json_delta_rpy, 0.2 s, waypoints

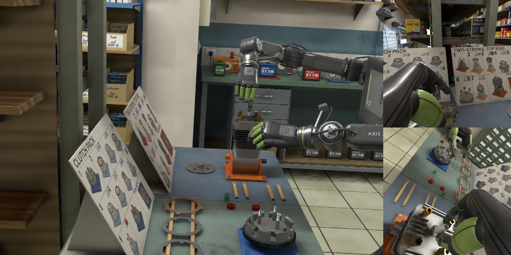R 529 -6 250, 0 0 -100, 13 99 0, 9, tips 15 30 124, 15 64 125, 6 44 74, -10 41 66, -21 39 59. L 539 305 216, 46 -63 -63, -86 -15 -48, 15, tips 15 -26 124, 15 -68 125, 6 -43 74, -10 -40 66, -21 -39 60. Base. Camera 733 1591 611, 0 -96 -27, -100 -1 5

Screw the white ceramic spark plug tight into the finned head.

{"right": {"position": {"x": -0.3, "y": 0.3, "z": -1.0}, "rotation": {"roll": -0.1, "pitch": -0.4, "yaw": 24.1}, "grip": 0.02, "thumb": {"thumb_x": 0.0, "thumb_y": 3.9, "thumb_z": 0.0}, "index": {"index_x": 1.0, "index_y": -4.8, "index_z": 0.0}, "middle": {"middle_x": -0.1, "middle_y": 0.0, "middle_z": 0.4}, "ring": {"ring_x": 0.0, "ring_y": 0.0, "ring_z": 0.2}, "little": {"little_x": 0.3, "little_y": 0.0, "little_z": 0.0}}, "left": {"position": {"x": 0.0, "y": 0.1, "z": -0.1}, "thumb": {"thumb_x": 0.3, "thumb_y": 0.3, "thumb_z": 0.3}, "index": {"index_x": -0.4, "index_y": -0.5, "index_z": 0.0}, "middle": {"middle_x": 0.0, "middle_y": 0.1, "middle_z": -0.4}, "ring": {"ring_x": -0.1, "ring_y": -0.1, "ring_z": 0.0}, "little": {"little_x": 0.4, "little_y": -0.1, "little_z": -0.6}}, "base": {"forward": -0.2, "left": -0.1, "turn_left": 0.0}}
